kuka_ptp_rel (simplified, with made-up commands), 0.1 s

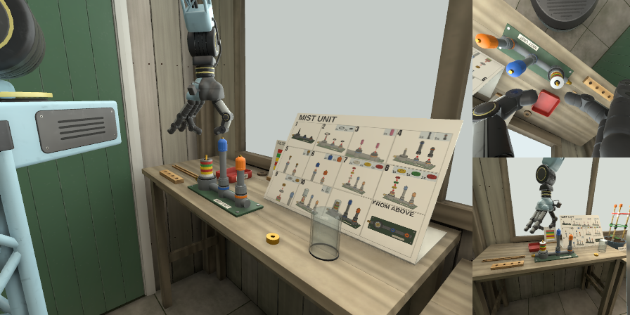R joints 43 27 32 127 -27 33 -76, 548 -136 204, 0 0 -100, 9 100 0, 46, tips 0 -36 158, 30 122 159, 0 33 160, -30 123 159. Torso joints 543. Camera -216 -461 312, 93 28 -23, 28 -96 -1

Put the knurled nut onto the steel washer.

PTP_REL {A1 2.13, A2 -2.26, A3 -0.39, A4 1.00, A5 2.68, A6 0.35, A7 -6.98}
GRIP(45.7)
